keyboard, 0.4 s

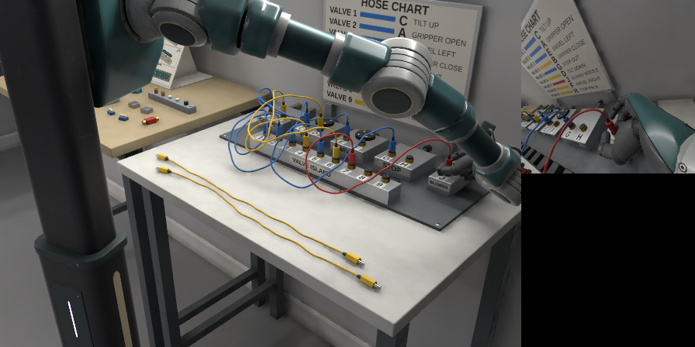R 389 533 1047, -62 46 64, 68 -9 72, 13, tips 17 27 106, 17 67 107, 6 43 74, -10 41 63, -22 39 59. Base. Camera 600, -1 46 89, 100 2 0

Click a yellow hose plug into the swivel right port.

> r13 ring 0 0 2
